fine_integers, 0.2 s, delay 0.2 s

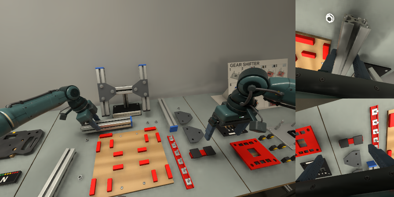R 353 -333 1014, 1 1 -100, 0 100 1, 110. L 593 148 899, 1 -33 -94, 100 3 0, 40. Base. Camera 116 -16 1381, 79 -15 -59, -18 -98 0
35254,-33291,101404,-6,31362,107,11000,59322,14796,89944,20047,20728,-3434,3988,0,0,0

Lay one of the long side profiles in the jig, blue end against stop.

35180,-33286,101443,-6,31349,104,11000,52449,13747,92362,14664,24222,-2558,2987,-6,2,0
